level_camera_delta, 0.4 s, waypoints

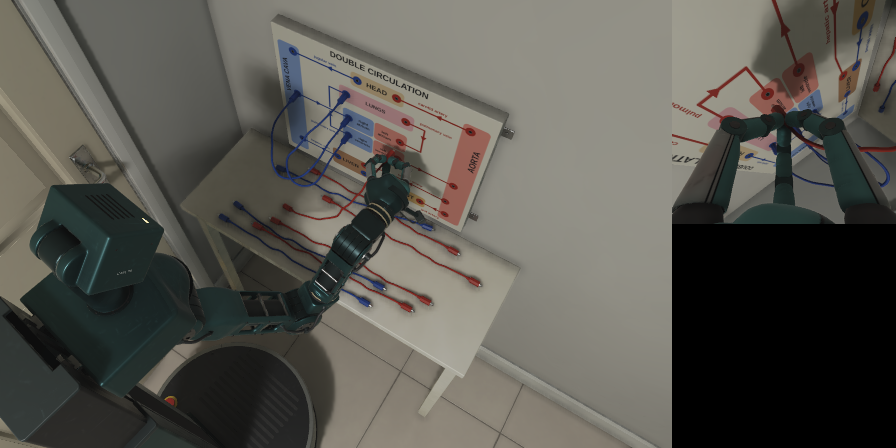R 98 954 704, 8 29 96, -91 42 -5, 5, tips 0 -9 150, 9 5 152, -10 6 151. Base. Camera 1262, -2 87 50, 100 2 0

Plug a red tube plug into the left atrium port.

R506501505497500501495t500502499i493496496m507496496 B500500500
